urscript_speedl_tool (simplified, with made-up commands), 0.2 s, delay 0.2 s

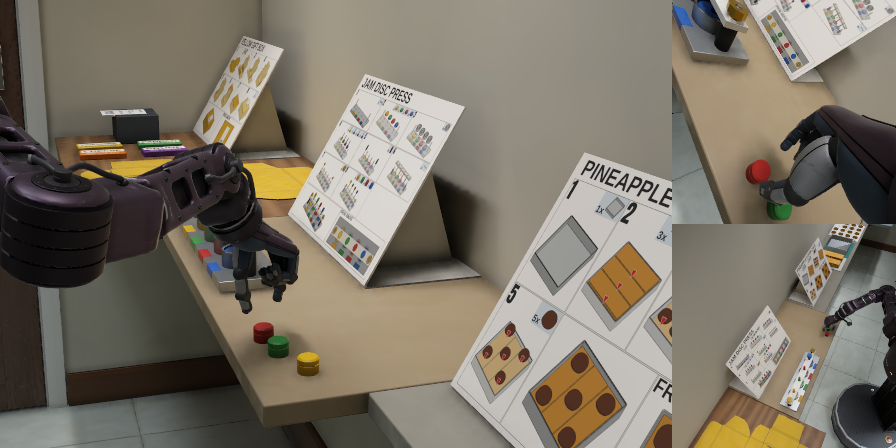R -87 406 1091, 0 100 0, 67 0 75, 25, tips 12 13 105, 12 65 105, 6 36 62, -8 34 56, -18 33 50. Base. Camera 463, 0 27 96, 100 -1 0

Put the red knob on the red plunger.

speedl(in_tool([-0.002, 0.001, 0.053, 0.00, 0.00, 0.00]), a=5)
rq_move(178)
set_thumb([0.000, 0.000, 0.000])
set_index([0.000, 0.000, 0.000])
set_middle([0.000, 0.000, 0.000])
set_ring([0.000, 0.000, 0.000])
set_little([0.000, 0.000, 0.000])
set_base([0.000, 0.000, 0.00])
